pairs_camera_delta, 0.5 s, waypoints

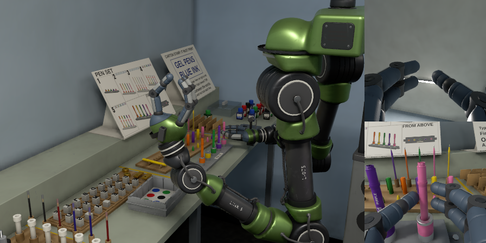R 196 45 1897, -89 -14 43, 45 -31 84, 14, tips 0 -17 146, 12 16 147, -12 14 147. L -14 -88 936, 17 -89 -43, -92 -30 26, 16, tips 0 17 145, 12 -16 146, -12 -16 147. Base. Camera 1545, 0 -95 -30

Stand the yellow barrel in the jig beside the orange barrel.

R: position x=+10 y=-6 z=-7 grip=+2 thumb thumb_x=+0 thumb_y=-1 thumb_z=+0 index index_x=+0 index_y=+1 index_z=+0 middle middle_x=+0 middle_y=+2 middle_z=+0 | L: position x=+0 y=+0 z=+0 rotation rx=+0.1 ry=+0.0 rz=+0.0 thumb thumb_x=+0 thumb_y=+0 thumb_z=+0 index index_x=+0 index_y=+0 index_z=+0 middle middle_x=+0 middle_y=+0 middle_z=+0 | base forward=+0 left=+0 turn_left=+0.0
